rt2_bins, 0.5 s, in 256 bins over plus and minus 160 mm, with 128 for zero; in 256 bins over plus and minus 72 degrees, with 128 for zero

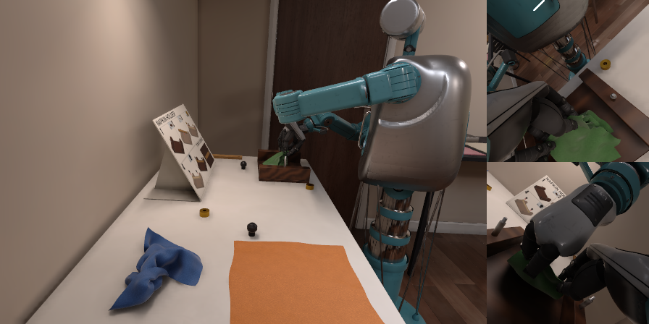R 476 14 94, 32 18 -93, 81 46 36, 0, tips 15 32 124, 22 47 125, 4 49 126. L 429 70 94, 31 18 -93, 81 46 36, 0, tips 13 -35 125, 23 -47 124, 4 -49 126. Base. Camera -42 1234 436, 49 -82 -30, -85 -52 4

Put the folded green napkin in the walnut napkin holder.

0 108 117 89 129 127 128 255 128 128 128 128 128 128 128 128 128 109 118 88 129 127 128 255 128 128 128 128 128 128 128 128 128 128 128 128
